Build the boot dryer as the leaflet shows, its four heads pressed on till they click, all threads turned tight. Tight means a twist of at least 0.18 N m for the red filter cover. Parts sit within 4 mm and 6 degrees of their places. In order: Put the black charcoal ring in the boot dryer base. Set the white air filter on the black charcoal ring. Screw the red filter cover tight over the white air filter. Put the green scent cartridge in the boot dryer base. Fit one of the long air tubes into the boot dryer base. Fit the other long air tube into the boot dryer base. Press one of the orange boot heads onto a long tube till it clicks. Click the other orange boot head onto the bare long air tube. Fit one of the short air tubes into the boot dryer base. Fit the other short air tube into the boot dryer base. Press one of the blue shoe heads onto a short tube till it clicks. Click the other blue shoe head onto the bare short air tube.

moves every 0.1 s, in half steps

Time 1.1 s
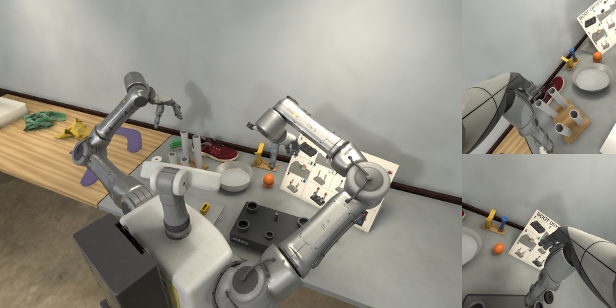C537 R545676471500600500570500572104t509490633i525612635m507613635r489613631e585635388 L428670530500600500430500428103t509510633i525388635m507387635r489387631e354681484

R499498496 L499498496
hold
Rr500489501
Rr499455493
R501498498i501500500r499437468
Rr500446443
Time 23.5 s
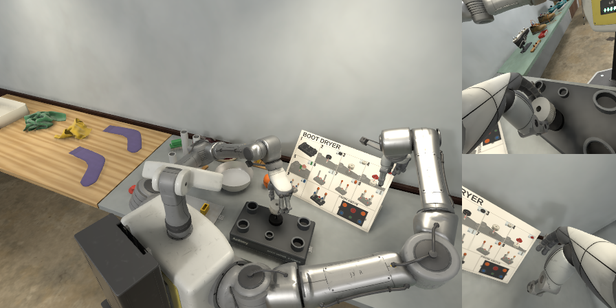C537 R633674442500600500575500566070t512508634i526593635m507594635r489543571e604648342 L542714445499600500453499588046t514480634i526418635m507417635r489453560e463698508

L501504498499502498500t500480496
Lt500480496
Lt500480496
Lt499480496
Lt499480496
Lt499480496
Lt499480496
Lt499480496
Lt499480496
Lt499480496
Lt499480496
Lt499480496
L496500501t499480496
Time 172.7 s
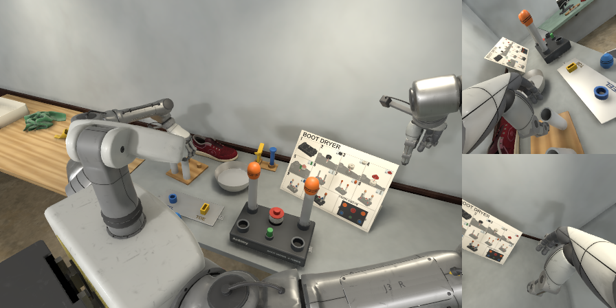C537 R619622407500600500574500567070t512508634i526593635m507594635r489543571e593596306 L440712526500600500406500535050t513483634i525416635m507416635r489457572e372640467

L502496493
hold
hold
hold
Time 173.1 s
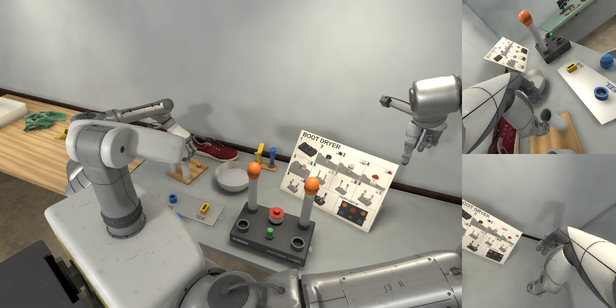C537 R619622407500600500574500567070t512508634i526593635m507594635r489543571e593596306 L440712526500600500406500535050t513483634i525416635m507416635r489457572e372640467

L500514498
L500530498t500498500i500501500m500501500
L500538498t501495500i500504500m500504500
L500536500
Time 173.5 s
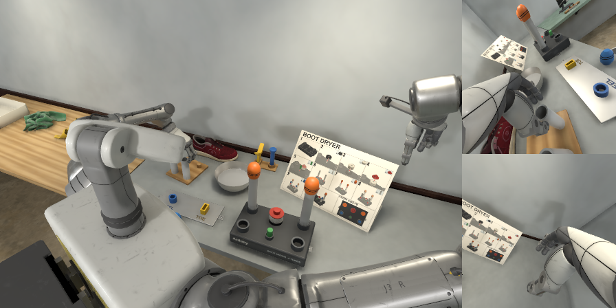C537 R619622407500600500574500567070t512508634i526593635m507594635r489543571e593596306 L440719526500600500406501535045t514480634i525419635m507418635r489457572e373643467

L500528498i500504500m500504500
L499520496t500497500i500501500m500501500r500500499
L501510496t501490498i500504499m500504499r500500497
Lt500501500i500499500m500499500r501500500
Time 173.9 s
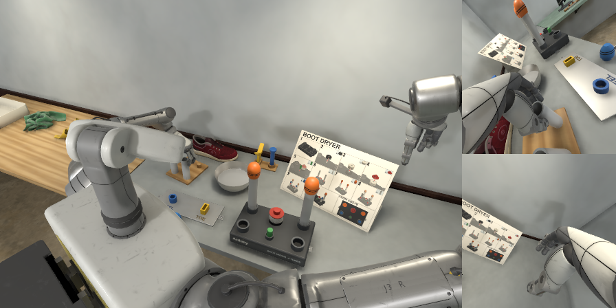C537 R619622407500600500574500567070t512508634i526593635m507594635r489543571e593596306 L440723526500600500406500535035t515473633i525422635m507422634r489457570e375646467

Lt500494499i500504500m500504500r500500499
Lt499503501i500499501m500500501r500500502
Lt500498501i500504501m500504501
Lt501496501i500506500m500506500
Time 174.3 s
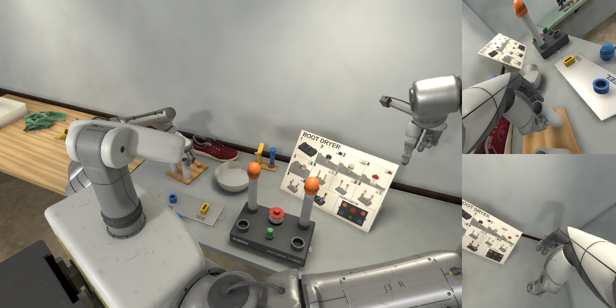C537 R619622407500600500574500567070t512508634i526593635m507594635r489543571e593596306 L440723526500600500406500535034t515474634i525424636m507424635r489457571e375646467

Lt501491501i500510500m500509500
Lt500501500i500506500m500500499
Lt500495498i500502499m500502499r500500499
Lt502485496i499505498m500506498r500500497
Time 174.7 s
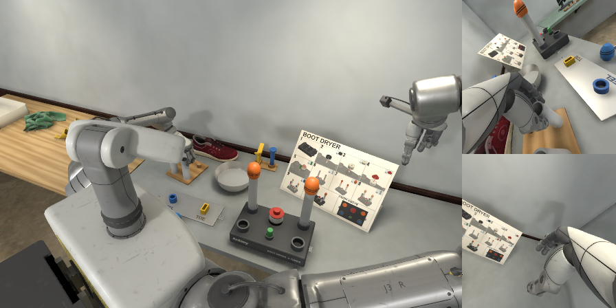C537 R619622407500600500574500567070t512508634i526593635m507594635r489543571e593596306 L441723526500600500406500535030t515473634i526428636m507426635r489457571e375646467

Lt502477493i499508497m500509497
Lt502482496i499507498m500508498r500500497
Lt501483496i499508498r500500497
Lt501484496m499509497r500500497
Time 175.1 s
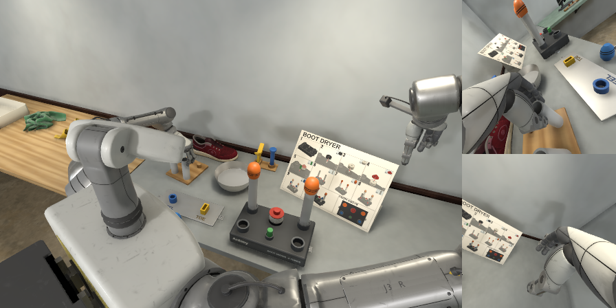C537 R619622407500600500574500567070t512508634i526593635m507594635r489543571e593596306 L440723526500600500406500535028t515471634i526428635m507426636r489457567e375646467

Lt501483496r500500497
Lt502483496i498509498r500499497
L500494498t502482495m500509497r500499497
L499478496t502481495r500499497
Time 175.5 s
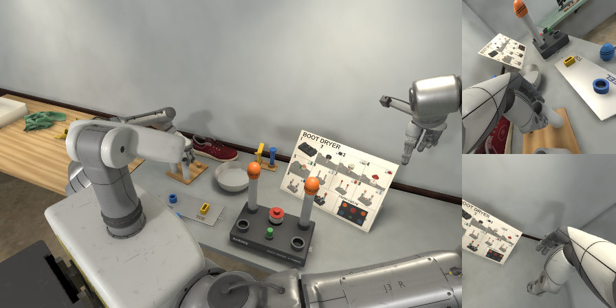C537 R619622407500600500574500567070t512508634i526593635m507594635r489543571e593596306 L440722526500600500406500535028t515471634i525428636m506426635r489456563e375646467

L499460496t502481495i499510497r500499497
L501448496t502480495m500510497
L504444491500502500500t502480494r500499499
L511440479t502480494r500498499e492468502
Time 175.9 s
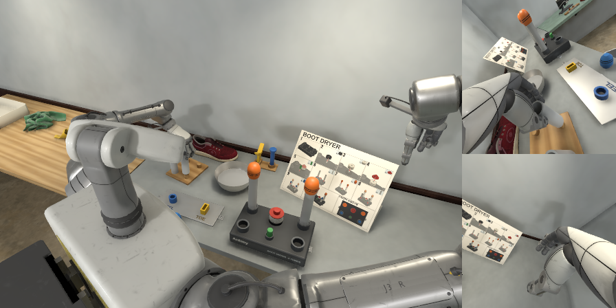C537 R619622407500600500574500567070t512508634i526593635m507594635r489543571e593596306 L441711525500600500407500536028t515471634i526428635m507426635r489454561e372641467

L522438464500502500500t502480494e487460499
L533434449500502500500t502479494i498510497m500510496
L541434434500502500500t502479494
L547438424500502500500t502478493i498511497m500511496
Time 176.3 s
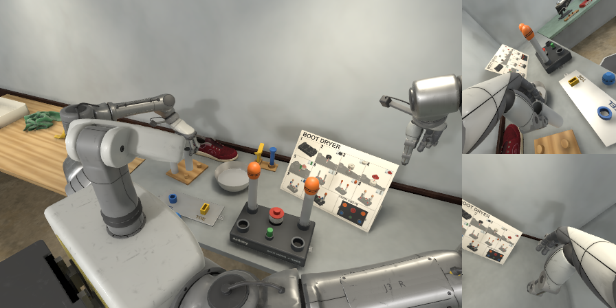C537 R619622407500600500574500567070t512508634i526593635m507594635r489543571e593595306 L449698514500600501407499537028t515471634i526428635m507426635r489453560e367631465

L550444420t502477493
L554454417498502499500t502477493
L555462416498504499500t502477493
L559470413t502477493
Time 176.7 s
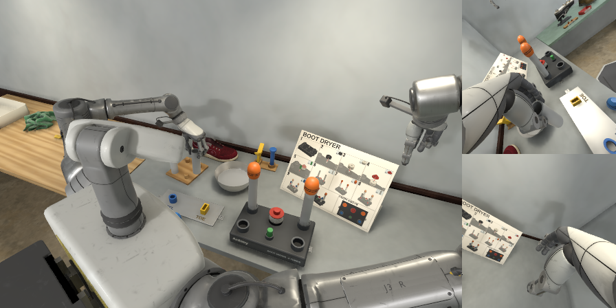C537 R619622407500600500574500567070t512508634i526593635m507594635r489543571e593595306 L461689496499600500408499539027t515471634i526428635m507426635r489453560e365625464

L561478413500502498500t502477493e517496510
L561488413500502498500t502477493
L563494412500504498500t502477493
L563498412t502477493
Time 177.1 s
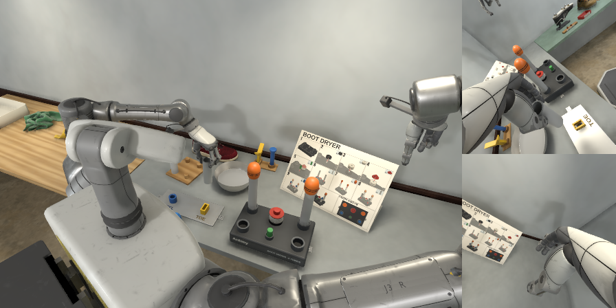C537 R619622407500600500574500567070t512508634i526593635m507594635r489543571e593595306 L474687477500600500409500541027t515471634i526428635m507426635r489453560e368626466

L563502414500502500500t502477493
L566502416500502500500t502477493
L568504417500502498500t502477493
L568508417500504498500t502477493
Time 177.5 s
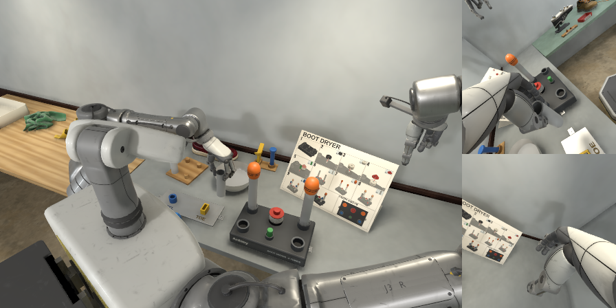C537 R619622407500600500574500567070t512508634i526593635m507594635r489543571e593595306 L489688459499600501409499542027t515471634i526428635m507426635r489453560e378633470

L569514419t502477493e576546522
L565524422500502498500t502477493
L558530428500502498500t502477493
L549536439500502498500t502477493
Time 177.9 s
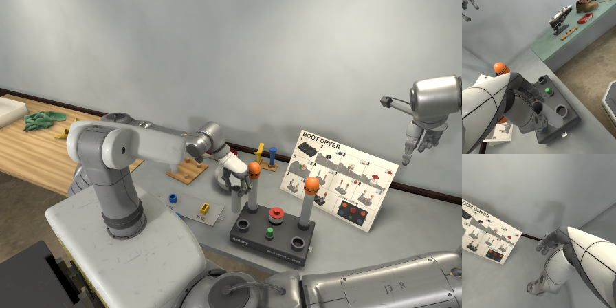C537 R619622407500600500574500567070t512508634i526593635m507594635r489543571e593596306 L503694443499600500410499544027t515471634i526428635m507426635r489453560e394644474

L537538450t502477493
L524534465500502498500t502477493
L515524476t502477493
L505512488t502477493
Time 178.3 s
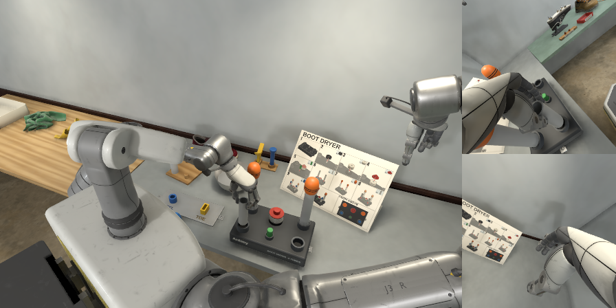C537 R619622407500600500574500567070t512508634i526593635m507594635r489543571e592596306 L509701436500600500411500545027t515471634i526428635m507426635r489453560e402653474

L499504496t502477493
Lt501477493
Lt501477493
Lt501477493
Lt501477493
Lt501477493
Lt501477493
Lt501477493
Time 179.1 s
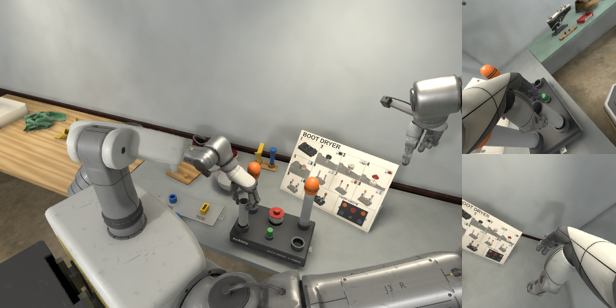C537 R619622407500600500574500567070t512508634i526593635m507594635r489543571e592596306 L509701436500600500410500545027t515471634i526428635m507426635r489453560e402654473

L496500501t501477493
Lt501477493
Lt501477493
Lt501477493
Lt501477493
L498500499502500500500t501477493
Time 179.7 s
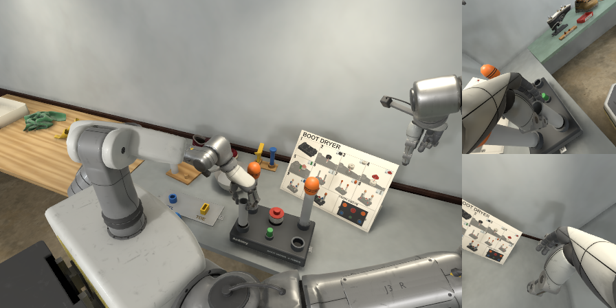C537 R619622407500600500574500567070t512508634i526593635m507594635r489543571e593596306 L508701436500600500410500545027t515471634i526428635m507426635r489453560e402654473

L498504499503500497500t501477493
L495506497t501477493
L495508497t501477493
L498512499t501477493
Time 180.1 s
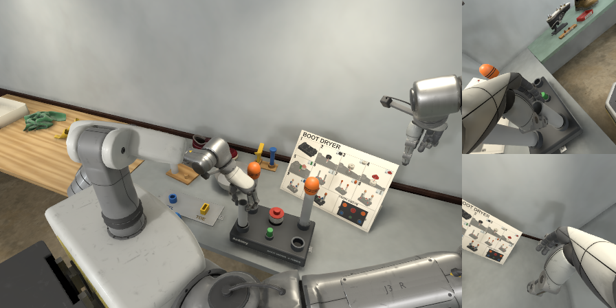C537 R619622407500600500574500567070t512508634i526593635m507594635r489543571e593596306 L508703436501600501410501545027t515471634i526428635m507426635r489453560e401655473

L500516498t501477493
L500518498t501477493
L498518499t501477493
L498518499t501477493
